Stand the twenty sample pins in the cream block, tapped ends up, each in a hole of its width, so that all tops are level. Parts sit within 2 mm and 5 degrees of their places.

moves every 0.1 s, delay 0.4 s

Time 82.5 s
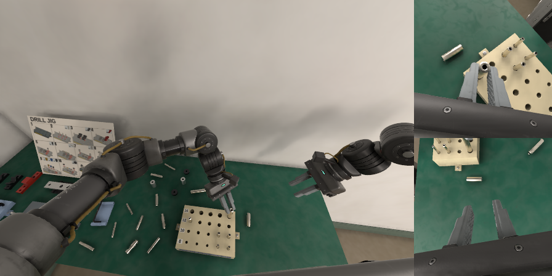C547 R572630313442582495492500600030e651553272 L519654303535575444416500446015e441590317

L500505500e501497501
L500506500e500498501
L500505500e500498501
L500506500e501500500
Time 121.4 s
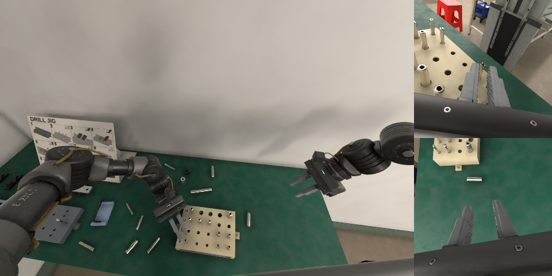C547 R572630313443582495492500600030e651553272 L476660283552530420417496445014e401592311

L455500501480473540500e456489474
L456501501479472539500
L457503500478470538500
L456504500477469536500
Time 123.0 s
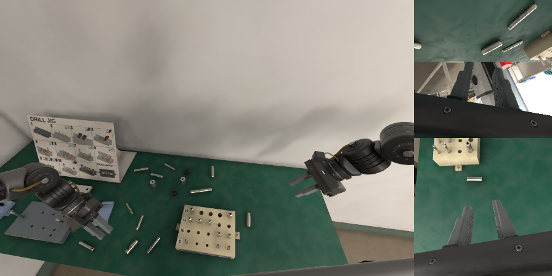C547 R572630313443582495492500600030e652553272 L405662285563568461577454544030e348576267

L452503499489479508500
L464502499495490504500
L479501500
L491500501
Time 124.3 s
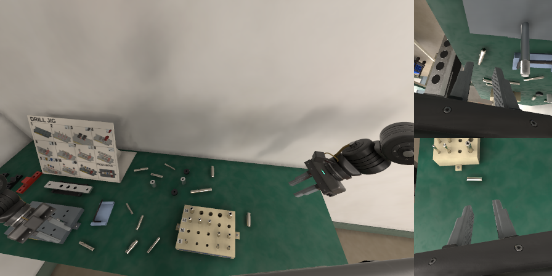C547 R572630313443582495492500600030e652553272 L368666285562576478534500594030e343572256

L505505499
L502502500501499500478
hold
L499500499500500500500
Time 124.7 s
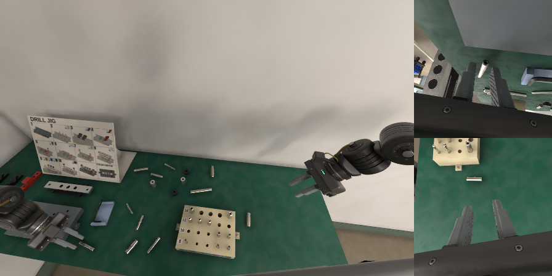C547 R572630313443582495492500600030e651553272 L377677281562575477534501594022e344577255

hold
hold
hold
hold
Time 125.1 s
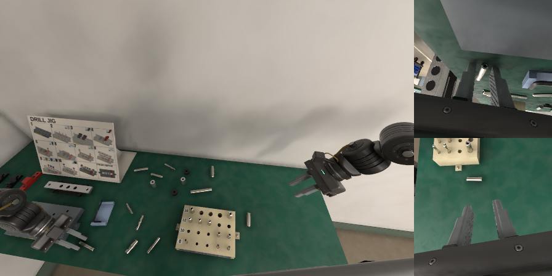C547 R572630313443582495492500600030e652553272 L378678281562575478533500594016e344578255

hold
L508487501501501500500
L517474501504504499500
L532463503513516495500
L545462503522529489500
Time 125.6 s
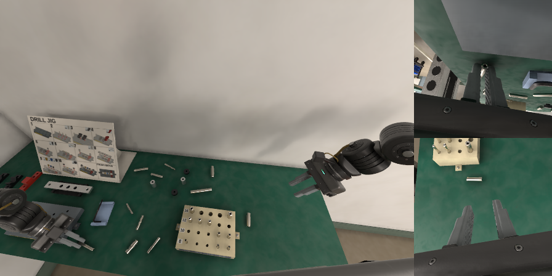C547 R572630313443582495492500600030e652553272 L378678281562575478534500594009e344578255

L554465505528538486500
L555472505530540485500
L554478506531540484500
L553481505531540484500e505502517
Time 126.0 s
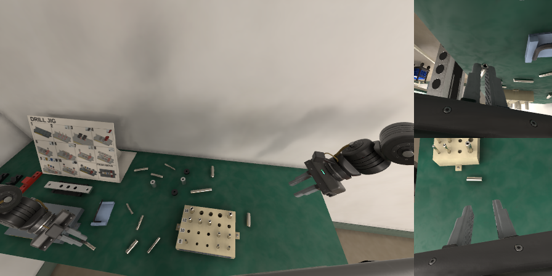C547 R572630313443582495492500600030e652553272 L384670281561576478541493591009e342573251

L552483505532540484500
L553485505532540484500
L553488504532539483500
L553489505532539483500
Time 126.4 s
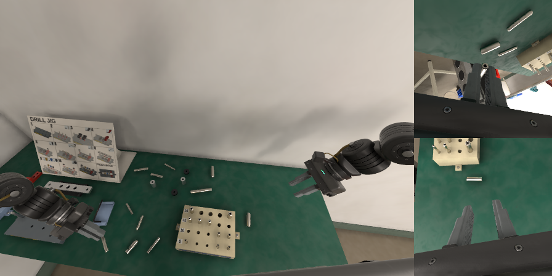C547 R572630313443582495492500600030e651553272 L408657283563573474576448539009e342571253

L551490505532538483500
L552491505533538482500
L552493505532537481500e523513535
L553495504532537481500
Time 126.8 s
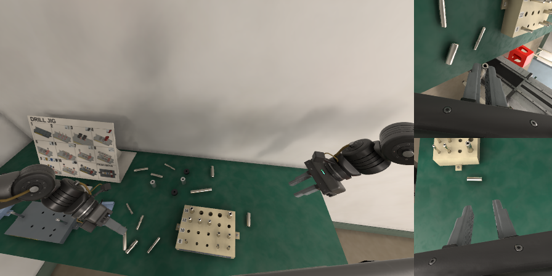C547 R572630313443582495492500600030e651553272 L429652285564571471565430471009e345574262

L554497505533537481500
L553499505534537481500
L551501505531533482500
L546505504527529484500
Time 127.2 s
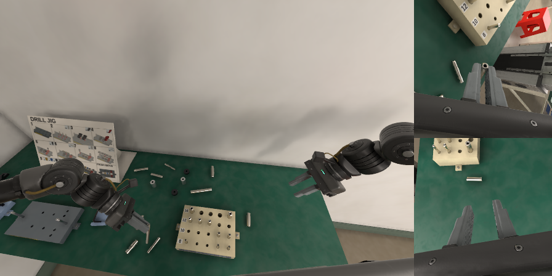C547 R572630313443582495492500600030e652553273 L447649287566569469525441423009e353580275

L536509503517518490500
L524511502508508496500
L512507501502501499500
hold
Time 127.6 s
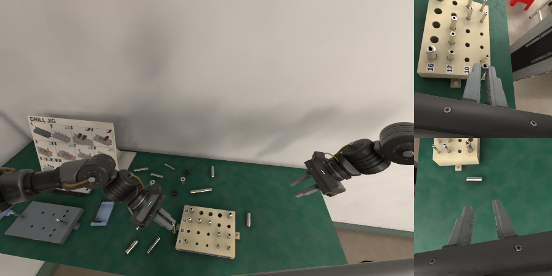C547 R572630313443582495492500600030e651553272 L468649289567566466470482406009e366587289

L500500500
hold
hold
L500501500
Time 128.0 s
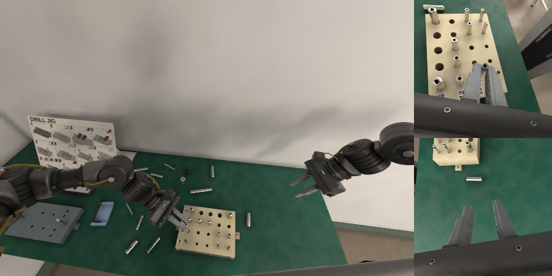C547 R572630313443582495492500600030e651553272 L479652290567566465454500411009e375592295

L500503500
L500505499
L500506499
L500507500
L499506500
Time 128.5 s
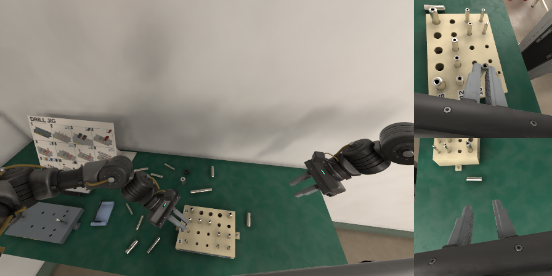C547 R572630313443582495492500600030e651553272 L479652290567566465454500411009e375592295

L499506500
L500506500
L500506500
L500506500
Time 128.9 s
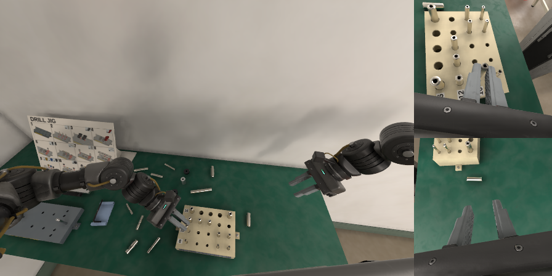C547 R572630313443582495492500600030e652553272 L479655290567566465454500411009e376594295

L500506500
L500506500e502500501
L500506500
L500506500
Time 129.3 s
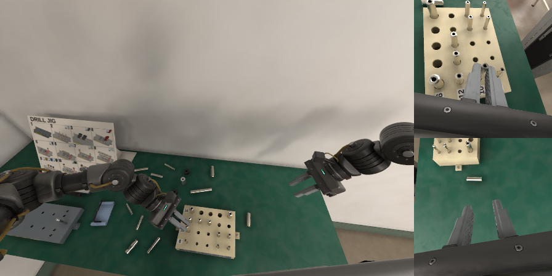C547 R572630313443582495492500600030e651553272 L479657290567566465454499411009e376595294

L500506499
L500506500
L500506500
L500506500
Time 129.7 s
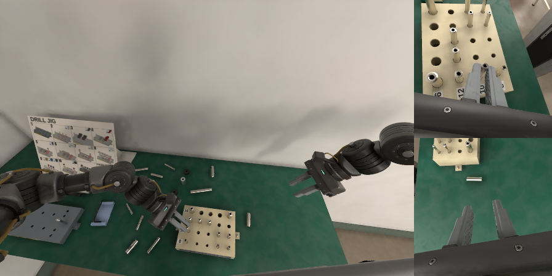C547 R572630313443582495492500600030e651553272 L479660290567566465454500411009e377595294

L499506500
L499506500
L500505500
hold
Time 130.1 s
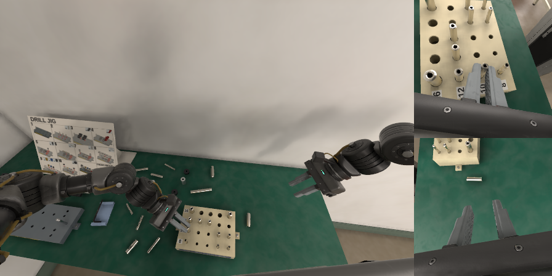C547 R572630313443582495492500600030e651553273 L479662290567566465454499411009e377597294

hold
L500500500
hold
hold
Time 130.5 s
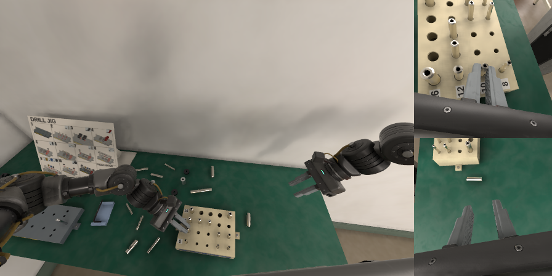C547 R572630313443582495492500600030e651553273 L479664290567565465454499411009e378598293

hold
L500500500500500500510
L500500500500500500507
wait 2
L500499500
L496493501
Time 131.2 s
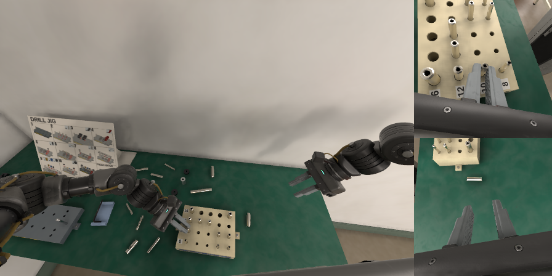C547 R572630313443582495492500600030e651553273 L479664290567566465454499411013e378598293

L492484504
L486480507496496503500
L480482509491492507500
L473487512483483514500
L467492514476474520512
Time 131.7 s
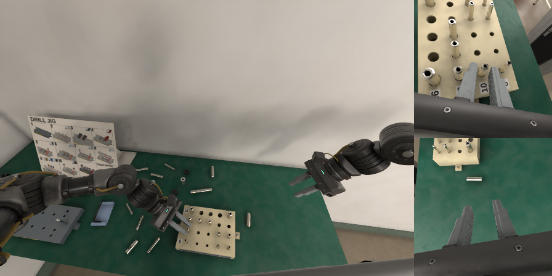C547 R572630313443582495492500600030e651553272 L479664290567566465454499411019e377597293

L464497515472468524500
L464500515471466525500
L465502515472465525500
L465503515473464525500
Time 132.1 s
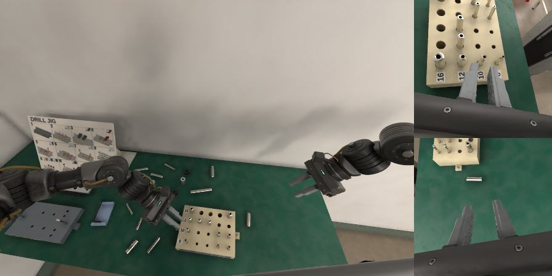C547 R572630313443582495492500600030e651553273 L471657294565568465466485407016e372591293

L464504515474463525500e494488500
L463505515475462525500e495488501
L462506515477462525500
L461506517478461526500
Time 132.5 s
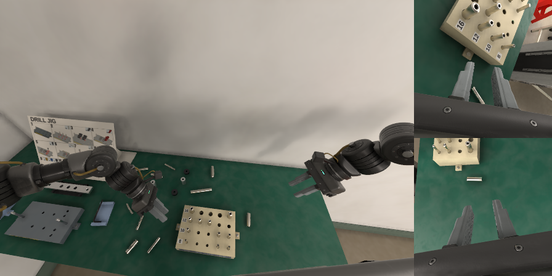C547 R572630313443582495492500600030e652553273 L459656299558574465512450414028e368586292

L461507517479460525500e497490502
L460508517480460525500e498486504
L457508518482459525500e498486504
L455507519483459525500e499485504
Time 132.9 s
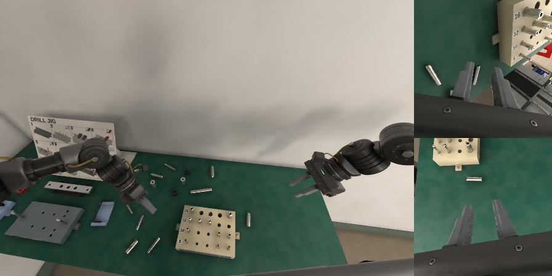C547 R572630313443582495492500600030e651553273 L443658306548581466572441462028e365582291

L452507520486461523500e499487504
L453506520488466520500e501488505
L461505517493477513500e501488505
L471503513497488507500e501490505
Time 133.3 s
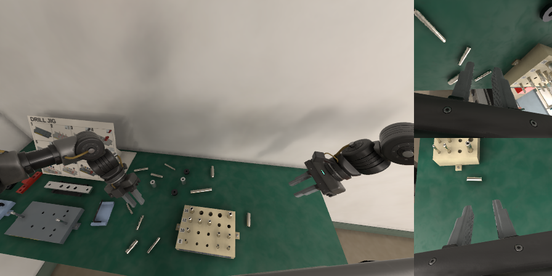C547 R572630313443582495492500600030e651553272 L429660311539585466592463515028e365577292

L484501507
hold
L499500500500500500500
hold
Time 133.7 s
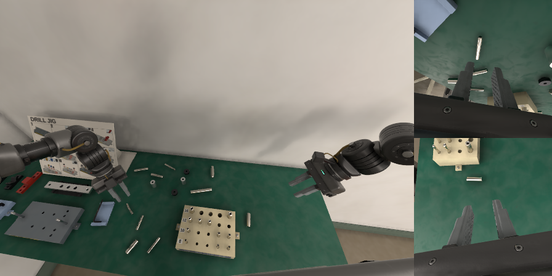C547 R572630313443582495492500600030e652553273 L409663320530589467575499566028e365572294

hold
L505515494500500500492
L510530488
L511536485
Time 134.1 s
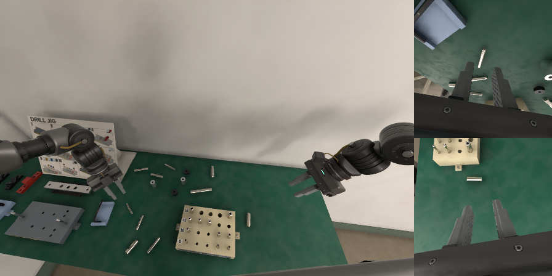C547 R572630313443582495492500600030e651553273 L404664322530590468573500568028e364571295

L509529489
L507521492
L504513495
L502506498
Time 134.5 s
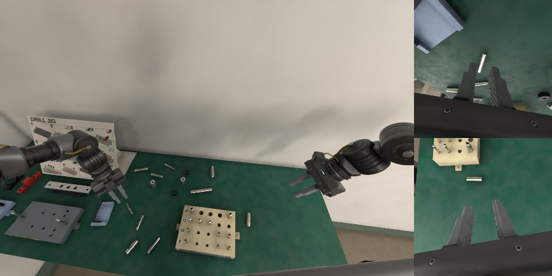C547 R572630313443582495492500600030e651553273 L407671319530590468573500568020e365574294

L501502499500500500480
hold
L500500500
hold
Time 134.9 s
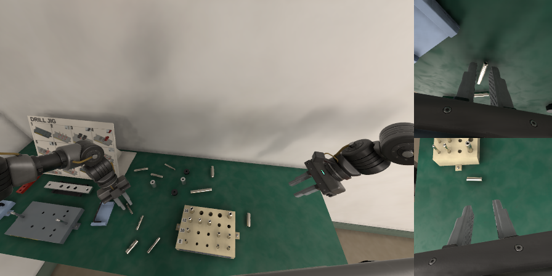C547 R572630313443582495492500600030e651553272 L409679316530590468573500568020e367580294

hold
hold
hold
hold
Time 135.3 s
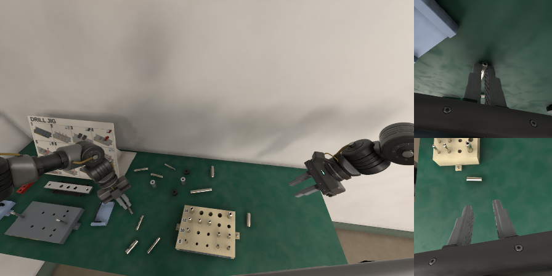C547 R572630313443582495492500600030e651553273 L409679316530590468573500568007e367581294

L504487498
L511472495501502499500e490484496
L524458490506510492500e483478491
L537454483510521483500
L548456478516530476500
L553461476520535472500
L556469476524536471500
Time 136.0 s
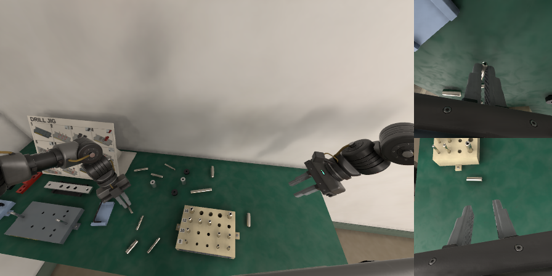C547 R572630313443582495492500600030e652553272 L412672315530590468575499567007e365578293

L556475476526535471500
L556480476530534472500e495509489
L557484476533534473500
L556487476535532474500
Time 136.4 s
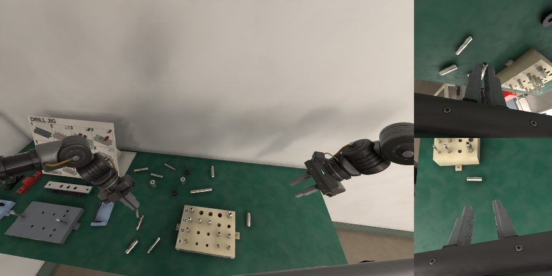C547 R572630313443582495492500600030e651553273 L431656307546585473588461527007e358572287

L556490476536530475500
L556493476539528476500
L556496476541527477500
L556500476543524478500
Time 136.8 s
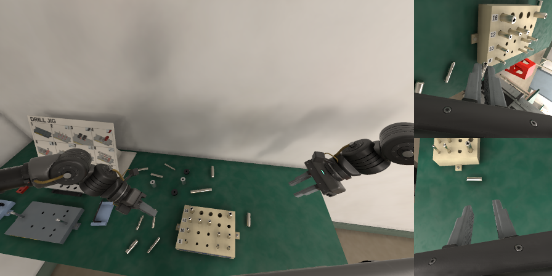C547 R572630313443582495492500600030e651553273 L453648297564574481567434467007e356575283

L556505476544522479500e522547490
L551513478540517483500
L544519481533513487500
L531523486520507492500
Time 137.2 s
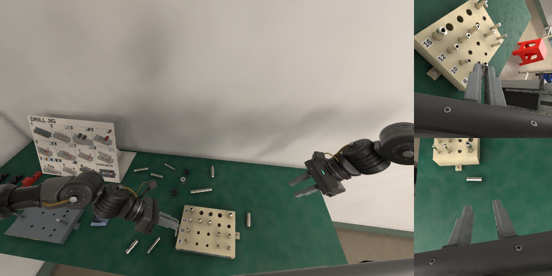C547 R572630313443582495492500600030e652553272 L475645288579560488524451416007e360587281

L518521491
L507515496
hold
hold
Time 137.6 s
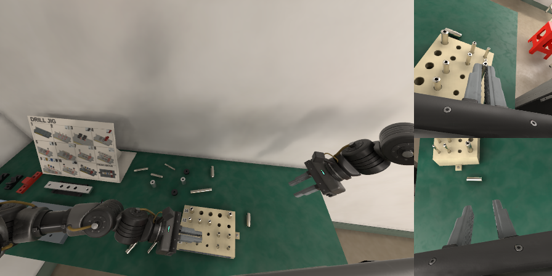C547 R572630313443582495492500600030e651553273 L492649281589546495499492400007e369605277

hold
hold
L500502500
L501504500
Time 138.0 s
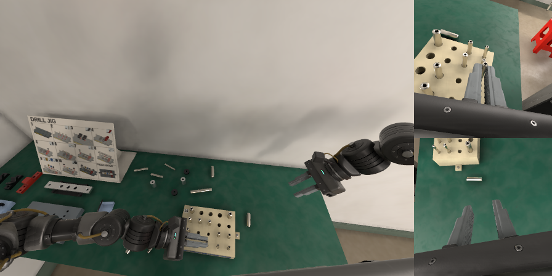C547 R572630313443582495492500600030e651553273 L497655278590544496496499400007e373612274

L501506500
L500506500
L500506500
L500506500
L500506500
L500506500
